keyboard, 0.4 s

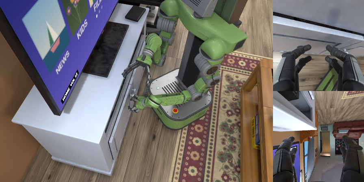R 0 1001 754, -42 34 -84, 90 0 -44, 126, tips 18 -74 147, 18 74 147, -18 74 147, -18 -74 147. L -25 1390 821, -57 74 35, 24 -26 93, 39, tips 18 27 147, 18 -28 147, -18 -28 147, -18 28 146. Camera 1821, 0 83 56, 100 0 0

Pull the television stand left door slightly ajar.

L> d27 f41 w67 x1
